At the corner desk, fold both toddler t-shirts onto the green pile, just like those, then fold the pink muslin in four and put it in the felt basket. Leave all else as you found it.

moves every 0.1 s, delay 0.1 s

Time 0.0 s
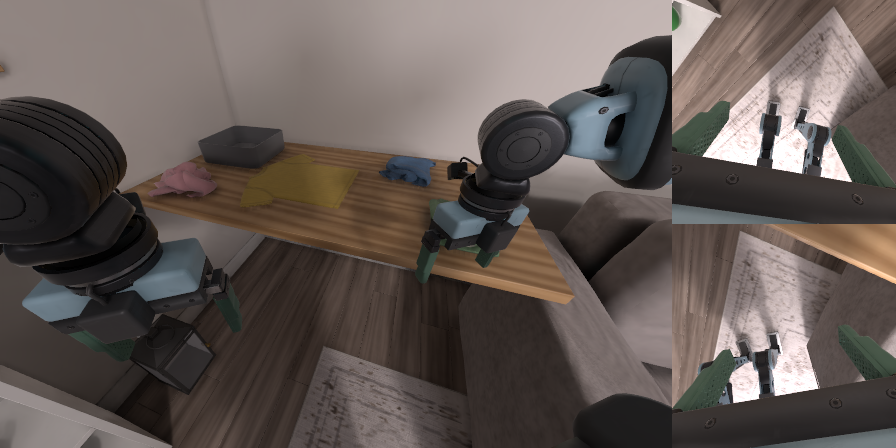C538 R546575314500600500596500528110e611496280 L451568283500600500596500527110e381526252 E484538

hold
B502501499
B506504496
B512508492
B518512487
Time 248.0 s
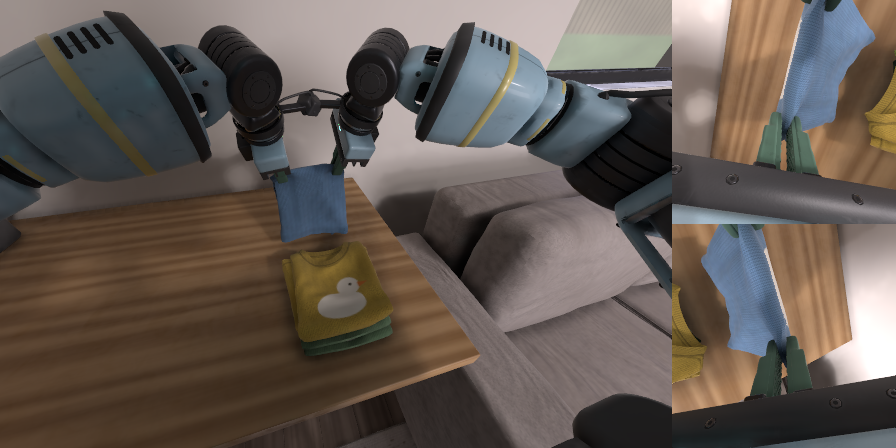C538 R496554366474586544480450584008e579523310 L469552357500586551527549417007e418521274 E484538

hold
hold
R501500500
R501500501
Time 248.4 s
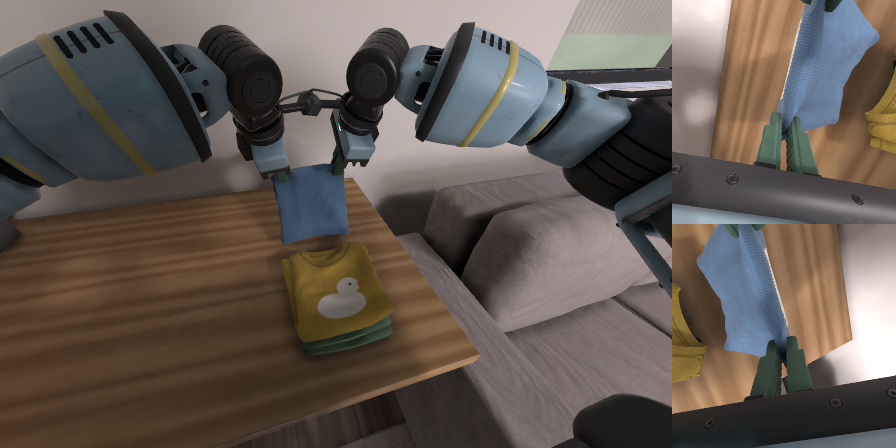C538 R496554366474586544480450584008e579523310 L469552357500586551527549417007e418521274 E484538

hold
hold
L500500500
hold
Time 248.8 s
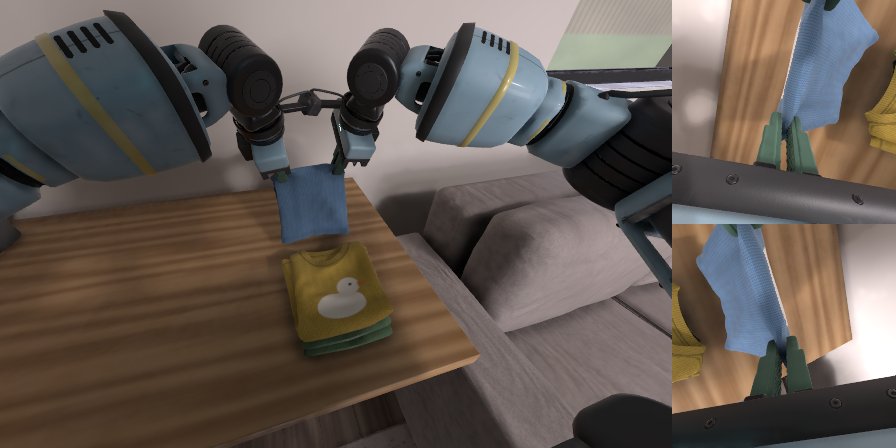C538 R496554366474586544480450584008e579523310 L469552357500586551527549417007e418521274 E484538

hold
hold
hold
hold
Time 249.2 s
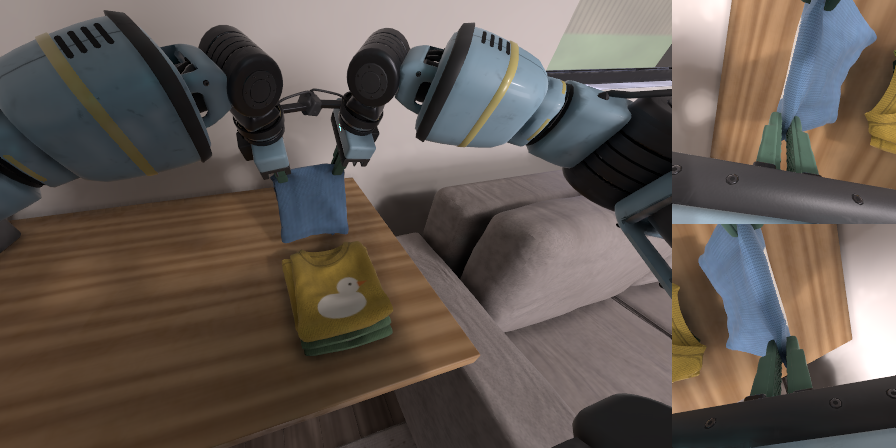C538 R496554366474586544480450584008e579523310 L469552357500586551527549417007e418521274 E484538

hold
hold
R501503495 L501503495
R503506490 L503506490
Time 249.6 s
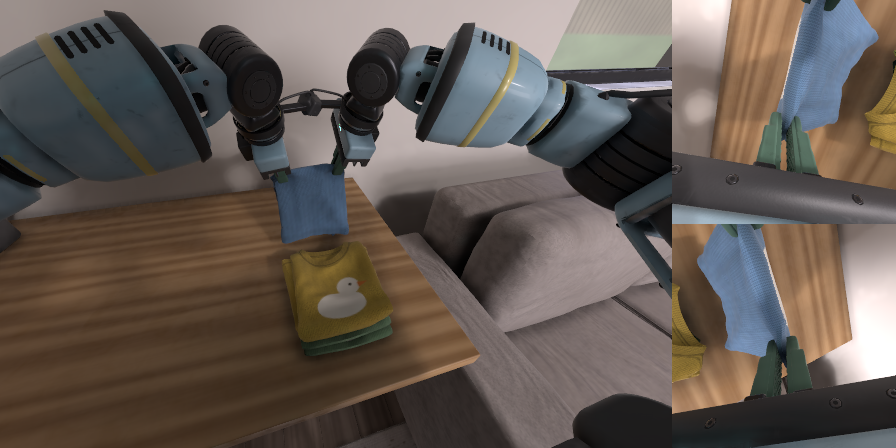C538 R496554366474586544480450584008e579523310 L469552357500586551527549417007e418521274 E484538

R504507487 L504507488
R504506487 L504506487
R504505487 L504505486
R504504486 L504504485
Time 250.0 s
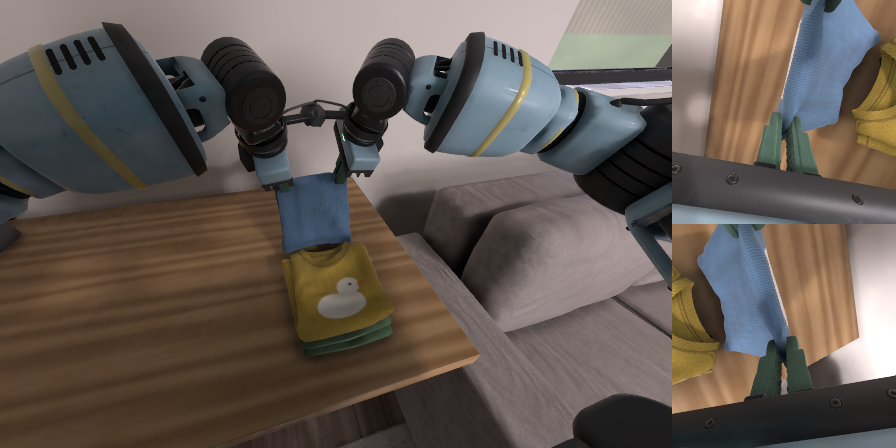C538 R498557361474586544480450584008e582524309 L471555352500586552527550418007e415522273 E484538

R505503484 L504503484
R505502483499500500500e509496496 L505503483499500500500e494496497
R505501482498500500500 L505502482498500500500e496494497
R505501481498500499500 L505501481
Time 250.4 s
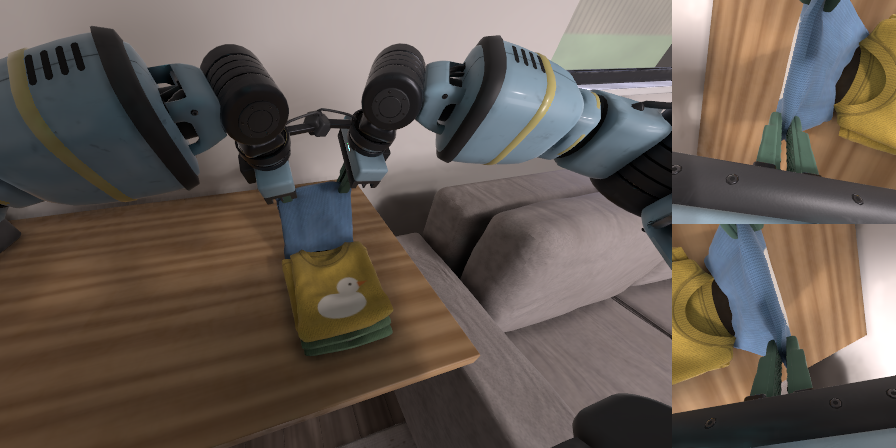C538 R500558354474586544480451585008e586524308 L473557345499586551527549417007e412522272 E484538

R505502481 L505501481498500499500
R505501482499500499500 L506501482
R505501482 L506502482
R505502482499500500500 L505502483499500500500
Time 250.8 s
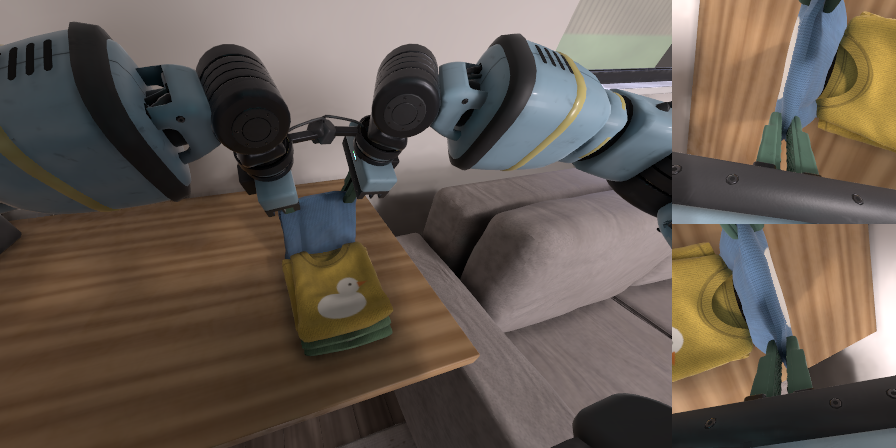C538 R502559346475587542479453586008e590523307 L475557337500587549528547416007e410521271 E484538

R505503483 L504502483
R505504484499500500500 L505503483499501500500
R505504484 L505504484
R505504484 L505505484499500500500
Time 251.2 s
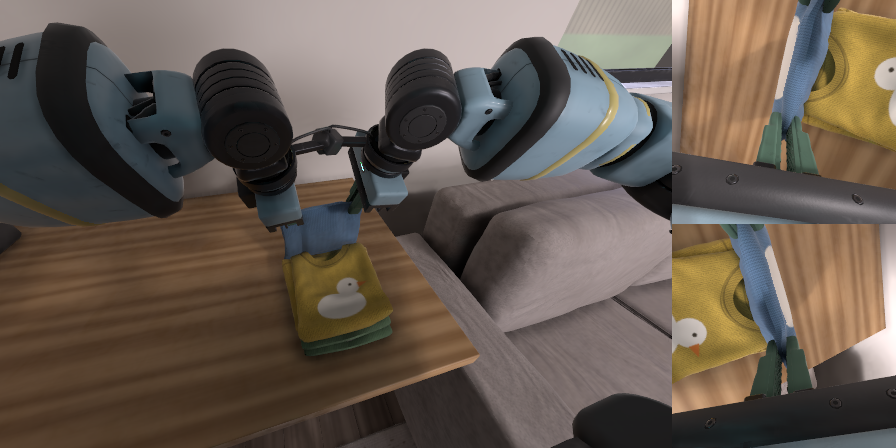C538 R504560338475588541479454586008e593524306 L477558329500588548527546416007e408520270 E484538

R504504484499500500500 L505505484e498497498
R504505484e505498497 L505505483499500499500e498497498
R505506484 L505506483
R505507484 L505507483
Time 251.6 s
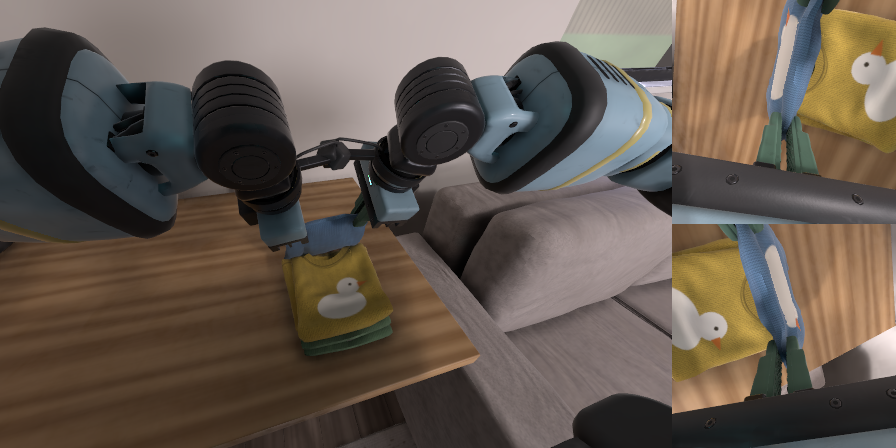C538 R506562331475588540479454587008e596524305 L479560322501588547527545415007e407520269 E484538

R505509483 L505509483
R504510483 L504510483
R504511484 L504511484
R505512484 L505511484
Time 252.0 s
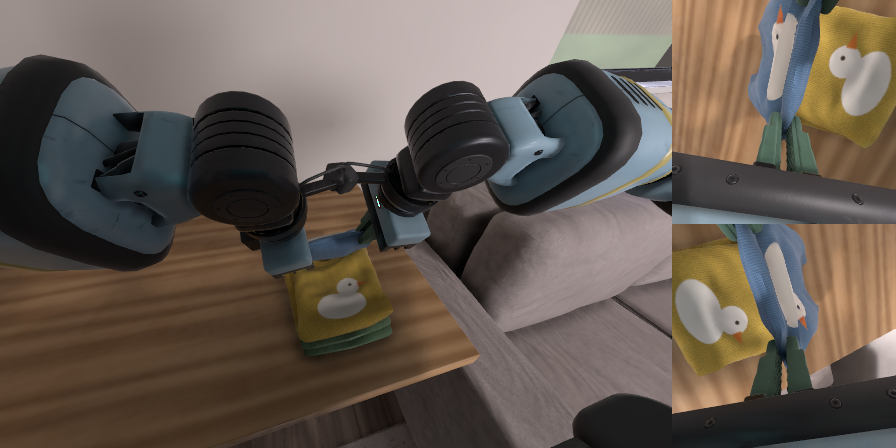C538 R508566324474588540479454587008e598525304 L481565315501588547528545415007e406521269 E484538

R505512485 L505511485
R504512486 L505511485
R503512487 L504512486e502501501
R504511487e502499498 L504512487
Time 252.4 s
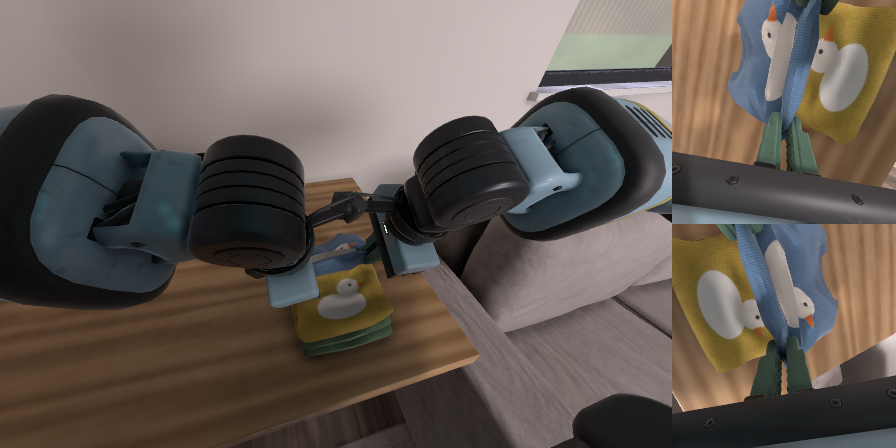C538 R510571317474588540479454587008e600527303 L483569308501588547527545415007e407522270 E484538

R504511487e502499498 L504511487
R503511488501500500500e501503500 L503511488
R503513489 L503513489501500500500
R503513490 L503512489
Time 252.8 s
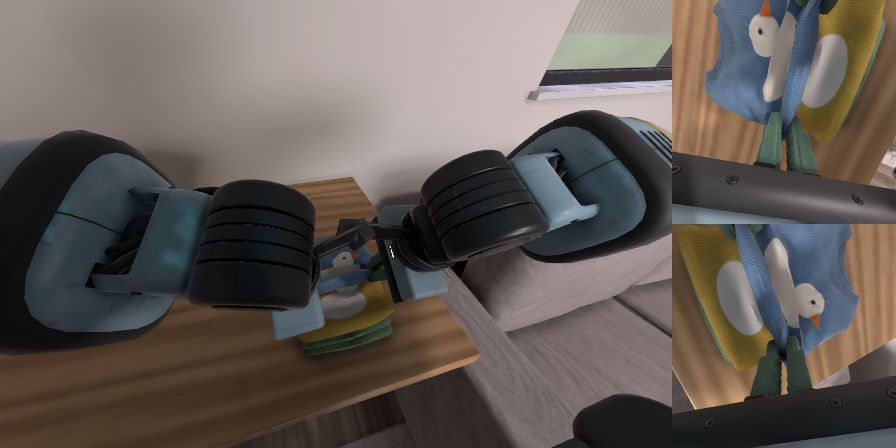C538 R512577311475588541479454586008e601528303 L485575302501588548528546416007e408524270 E484538

R503513490 L503513489
R502512491501500500500 L503512491
R501508495 L502508495
hold
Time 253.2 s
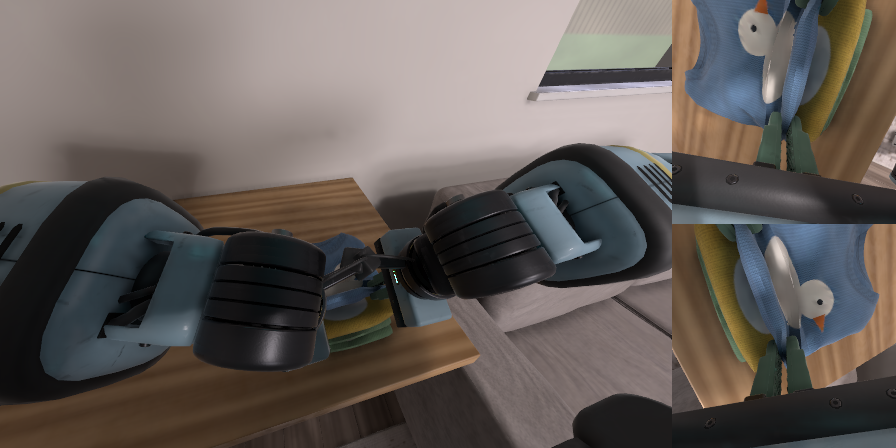C538 R513581308475587541479453586008e601530303 L486580299501588548528546416007e409526271 E484538

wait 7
R501501499 L501501499
R502502499499500500500 L502502499
R502503499 L502503499499500500500
R502503500499500500505 L502503499498500500510
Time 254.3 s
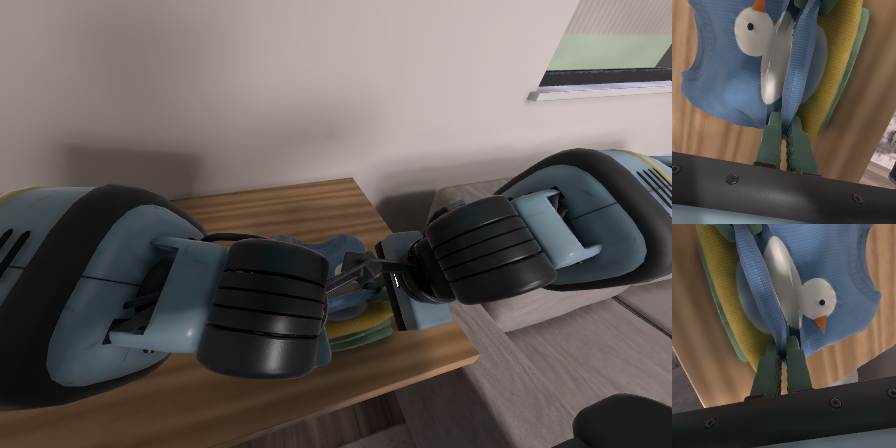C538 R513582308475588541479454586008e602531303 L486580299501588548528546416007e409527272 E484538

R502501499498500499500 L501501499498500500505
R501498497498500499514 L501498498498500499508
R501496496498499499500 L501496497498500499500
R501496496497499499500 L501496496498501499500
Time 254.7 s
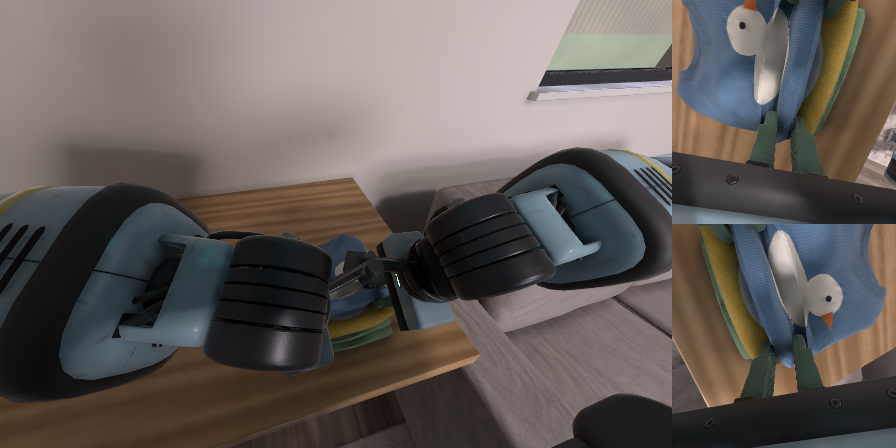C538 R514582307475589539479456587024e602531303 L487580298501589545528543414025e409527272 E484538

R502497495497500499500 L502496495497501499500
R502497493496500499500 L502497493496500499500
R502497491496500499500 L502498491496500499500
R503497491496500499500 L503498490496500499500
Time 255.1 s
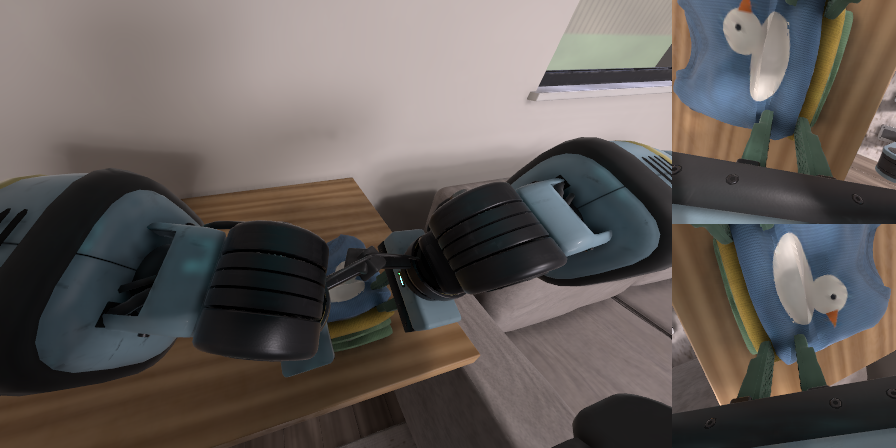C538 R514581304476591534478460589024e602530303 L488579296503591542528539412025e409526272 E484538

R503498490495500499500 L503497490495500499500
R503498491495499499500 L503497491495500499500
R502497493495499499500 L502497493495500499500
R501495495496500498505 L501496496496501499504
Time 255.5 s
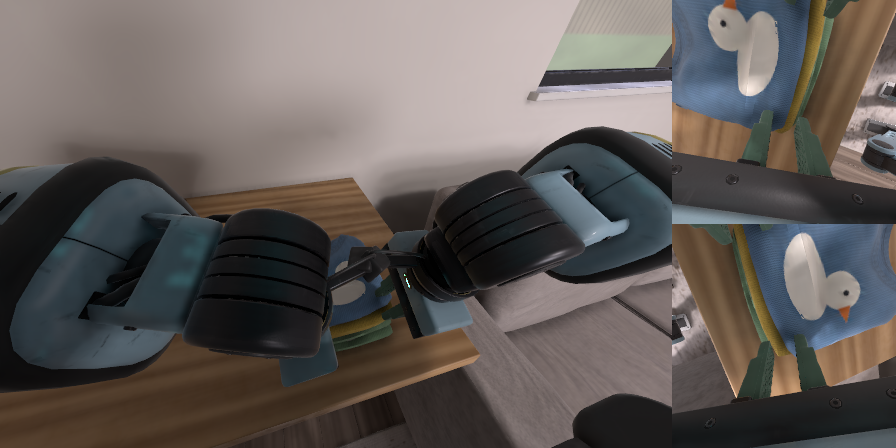C538 R516579301478593528477467591024e603529302 L489578292504593536528533410025e409526272 E484538

R500493498496500499500 L500493498496501499500
R499492499497500499504 L499491499496500500504e500493498
R500489500497500499500 L499488500
R501485501497499499504 L498486500497500500504
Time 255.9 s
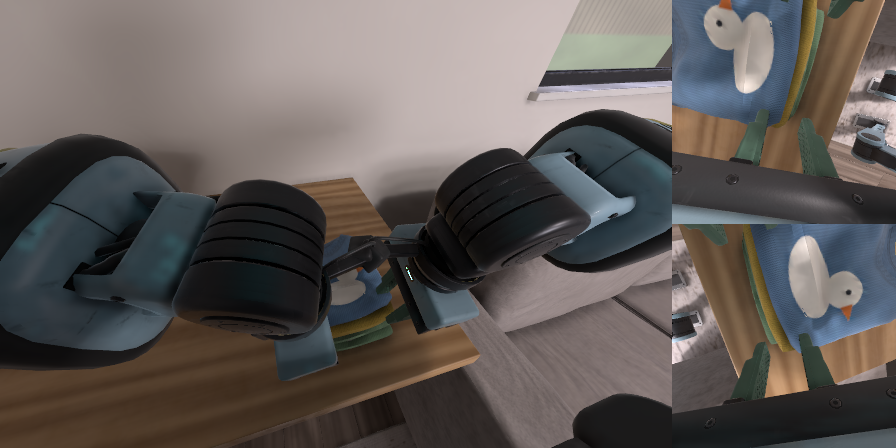C538 R516577299479595523476473593033e603528302 L489575290505595530528527408033e409525271 E484538

R501483501497500499500e500489497 L497484501497500500500
R500481501497500499504 L497481501497500501504
R500479502 L497479501497500501500
R500480502498499500500 L497480501497500500500
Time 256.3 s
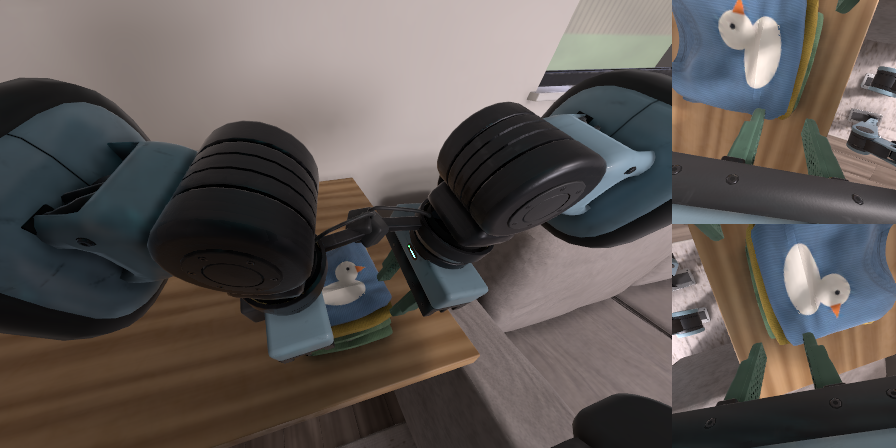C538 R516570300481596518475477594041e602524301 L488568290505597526528524407041e409522270 E484538

R500488501 L497487501
R500495501499500500500
hold
hold
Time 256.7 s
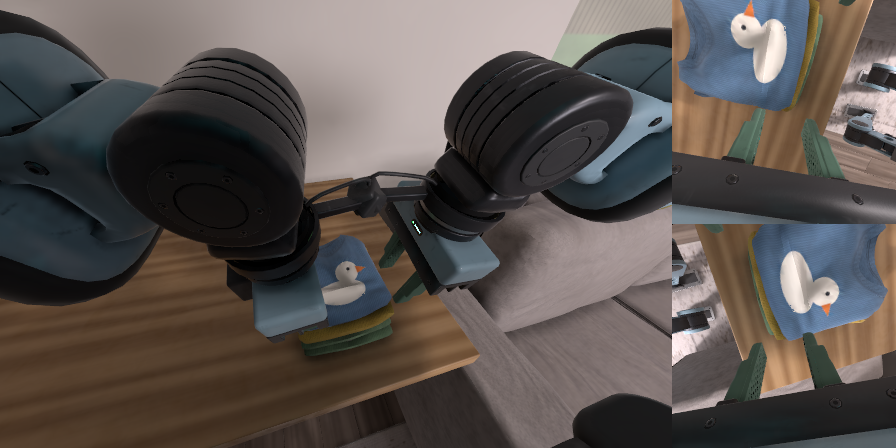C538 R516564300481597516475479594041e602522301 L487562291505597523527521406041e408520270 E484538

hold
hold
L501500501
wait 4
B501503500
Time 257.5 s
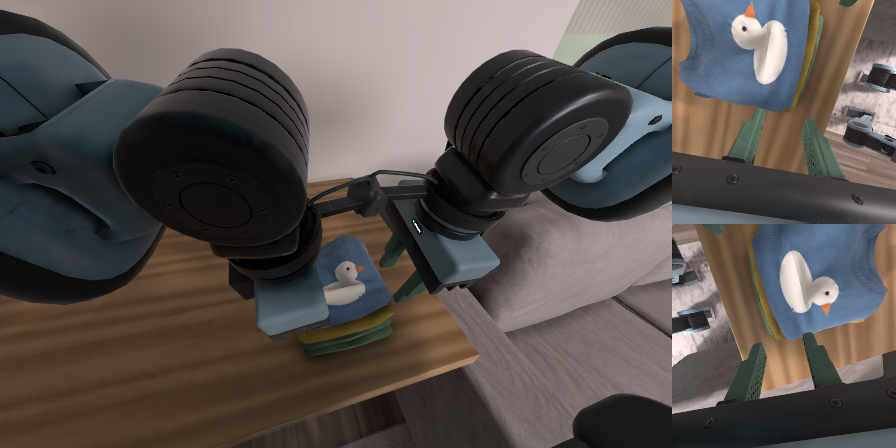C538 R516564300481597516475479594041e602522301 L487562291505597523527521406041e409520270 E484538

B502507500
B503512500
B503516500
B504519500
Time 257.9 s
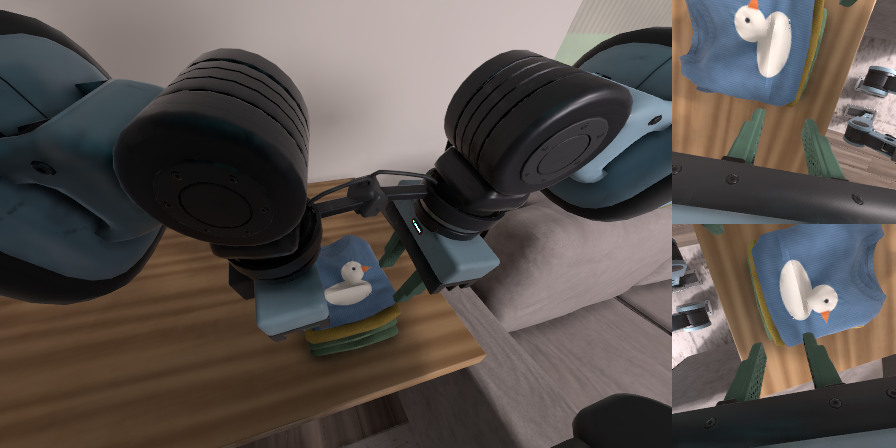C538 R516564300481597516475479594041e603522301 L487562291505597523527521406041e409520270 E484538

B505523500
B506526499
B506529499
B506531500
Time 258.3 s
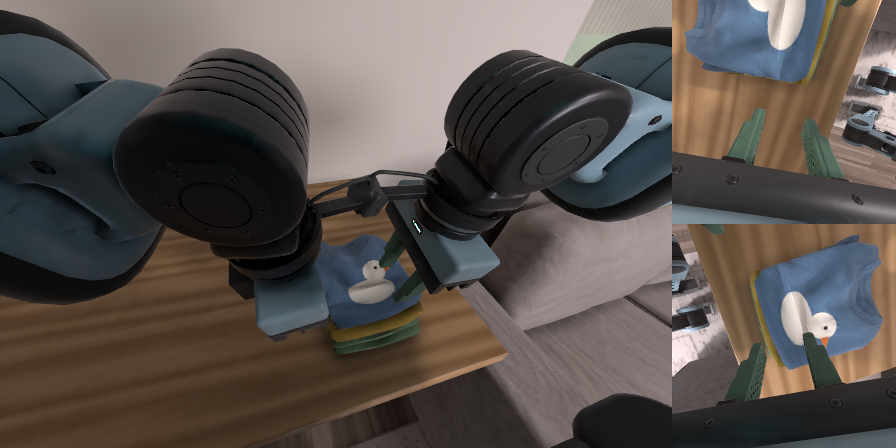C538 R516564300481597516475479594041e604522301 L487562291505597523527521406041e410520270 E484538

B507533500
B508535500
B508536499
B508537499
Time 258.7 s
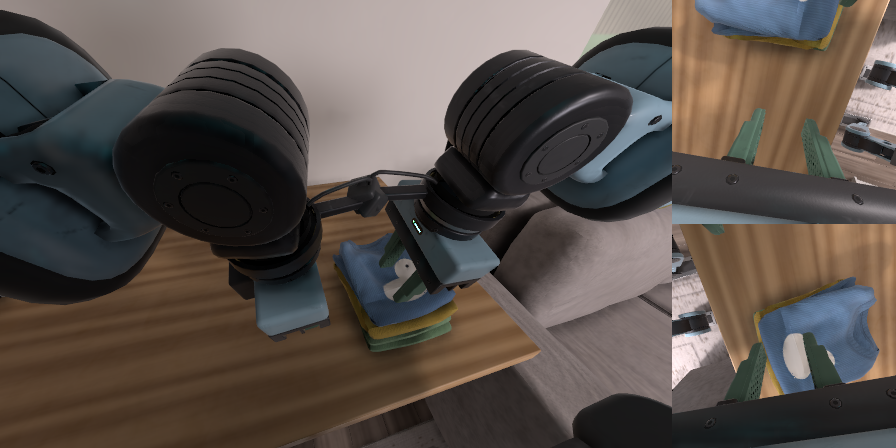C538 R516564300481597516475479595041e602522301 L487562291505597523527521406041e409520270 E484538

B508539500
B508539500
B508538500
B508537499
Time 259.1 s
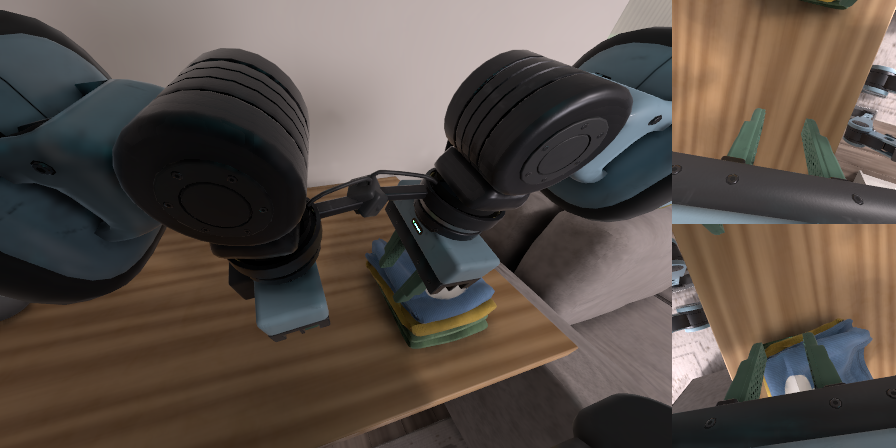C538 R516564300481597516475479594041e603522301 L487562291505597523527521406041e409520270 E484538

B508536499
B508535500
B507533500
B507531500
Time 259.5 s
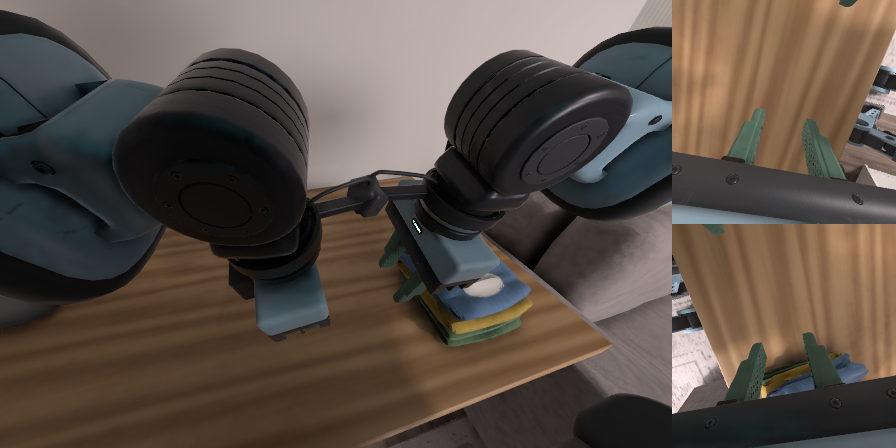C538 R516564300481597516475479594041e604522301 L487562291505597523527521406041e411520270 E484538

B506528500
B505525500
B505522499
B504519499
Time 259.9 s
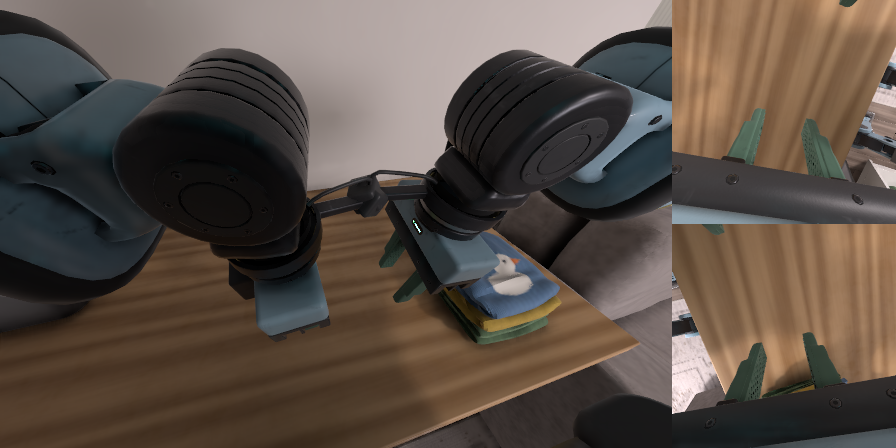C538 R516564300481597516475479594041e602522301 L487562291505597523527521406041e409520270 E484538

B503515500
B502511500
B502507500
hold
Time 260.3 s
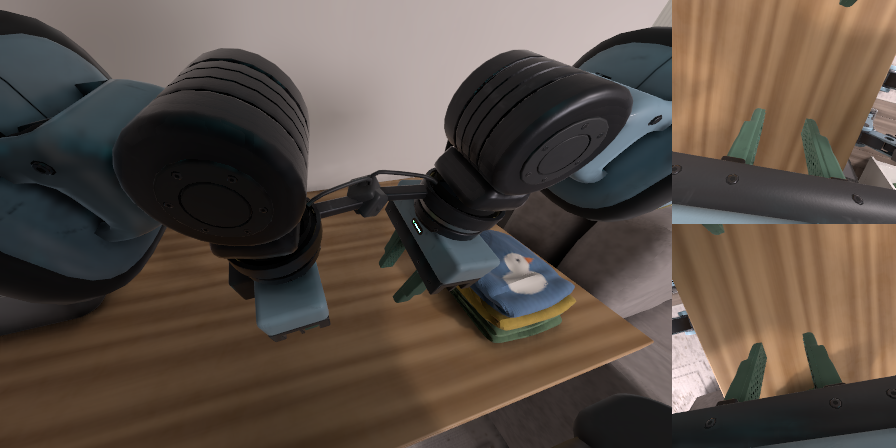C538 R516564300481597516475479594041e603522301 L487562291505597523527521406041e409520270 E484538

hold
hold
hold
hold
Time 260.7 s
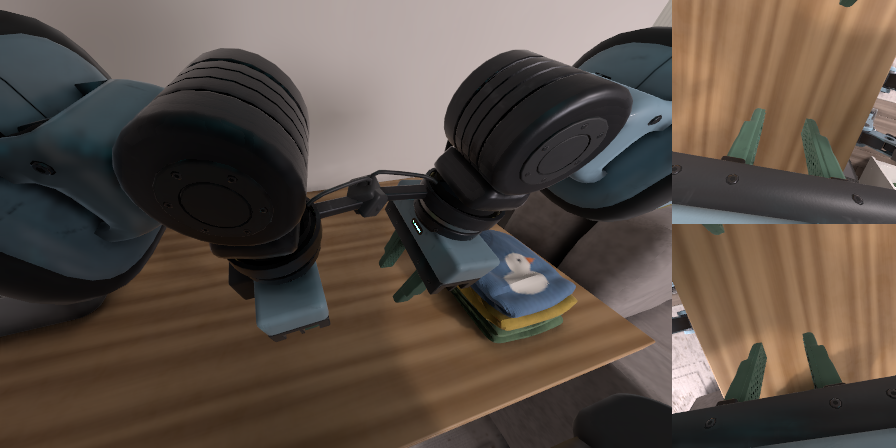C538 R516564300481597516475479594041e602522301 L487562291505597523527521406041e408520270 E484538

L485498497500493499500
L471495493499486499500
L465494491499483499500
L466494491499483499500
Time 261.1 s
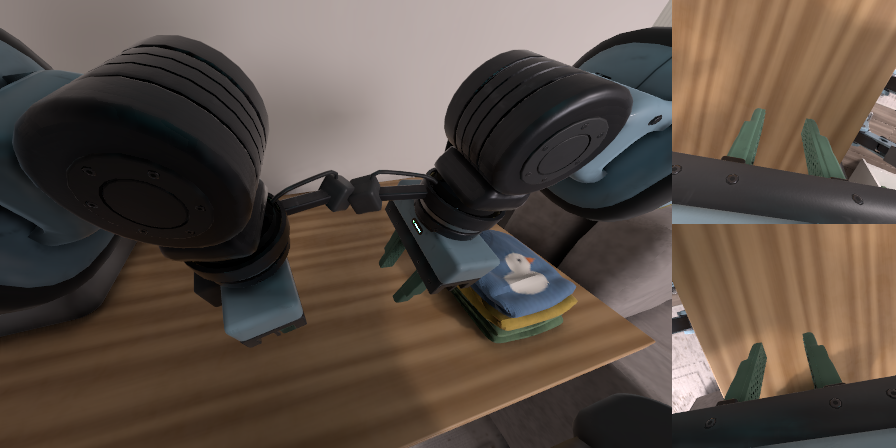C538 R516564300481597516475479594041e602522301 L479561289503597523540520411041e403520267 E484538

L466494492499483499500
L466495492499484499503e475496480
L467495492499484499500
L468495492499483499500
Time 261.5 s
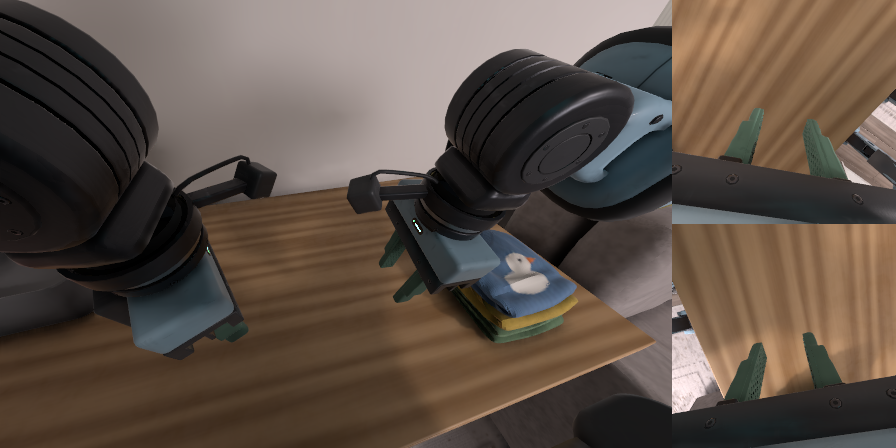C538 R516564300481597516475479595041e602522301 L464559285499597523561519423044e392518259 E484538

L468495492499483499500
L468496492499484500500
L468496492499484500500
L469496492500483499500
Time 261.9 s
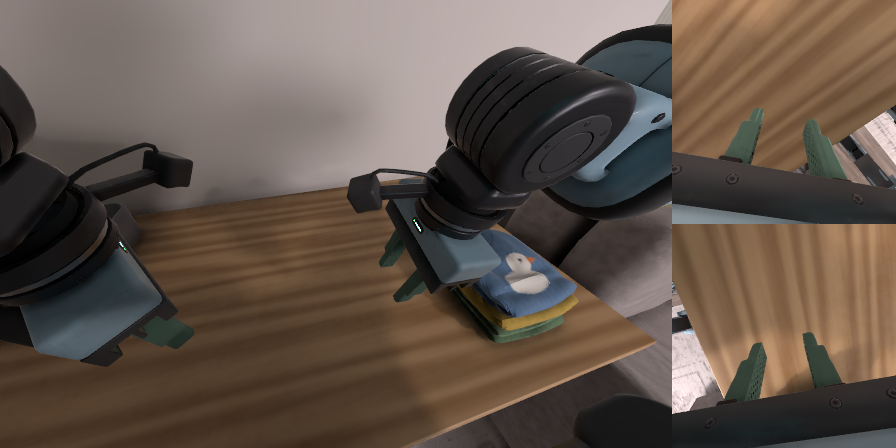C538 R516564300481597516475479594041e602522301 L450557282494598521579517441044e382518250 E484538

L470497491500483499500e482499476
L470497491499483499500
L471498492499484499500
L471498492499484499500
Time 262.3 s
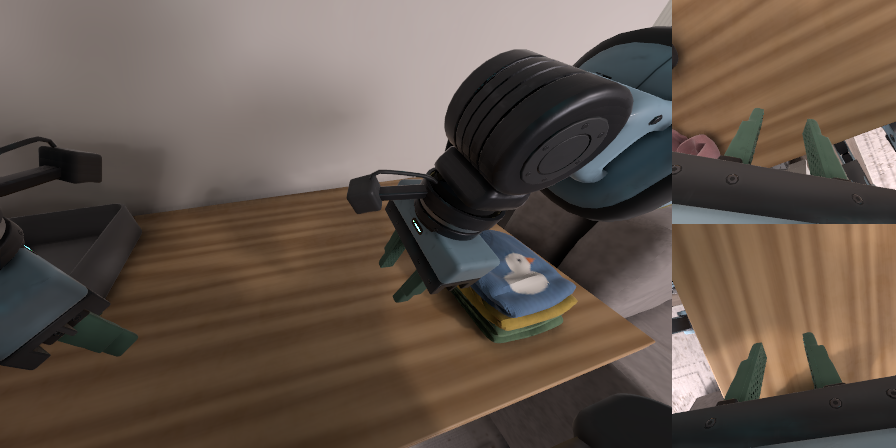C538 R516564300481597516475479594041e602522301 L437555278491598518592515463044e374519240 E484538

L471499492499483499500
L472499492499483499500
L472500492500484500500
L473500493502485500500
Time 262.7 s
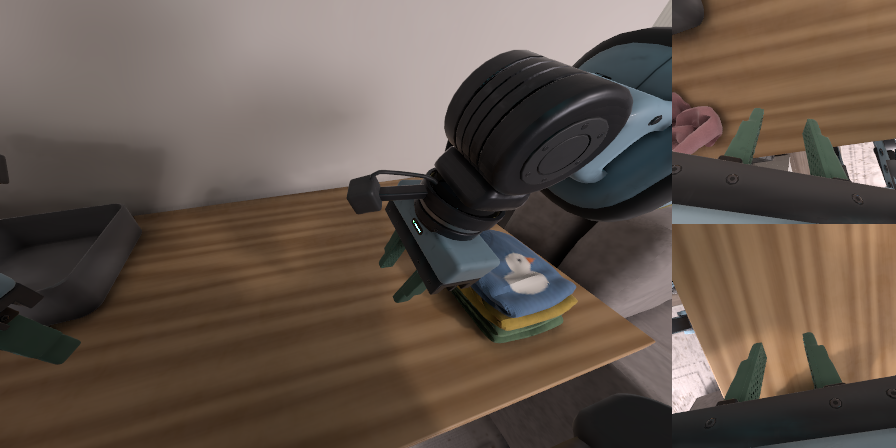C538 R516564300481597516475479594041e602522301 L425555274489598515598513486044e368522230 E484538

L473500492502485500500e490503475
L473500492502484500500
L474500492502484500500
L474500492502485500500
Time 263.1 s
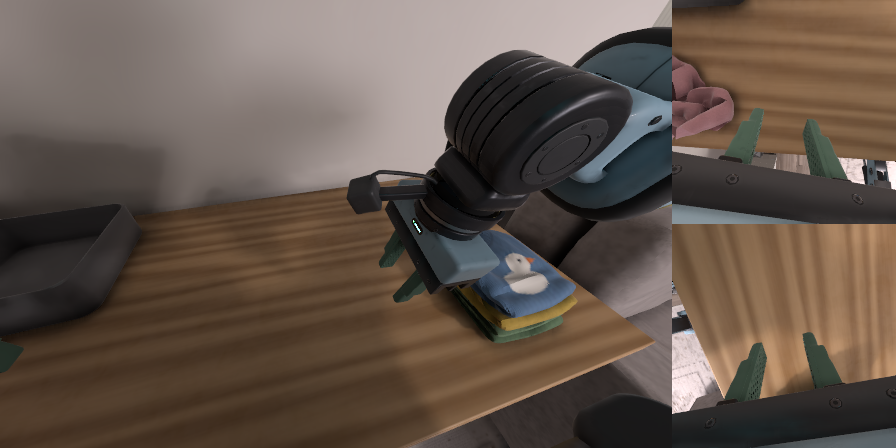C538 R516564300481597516475479594041e602522301 L413555271486598515599513510044e363524220 E484538

L474500492502485500500
L475500491502485500500
L475500491503484500500
L476500492503484500500
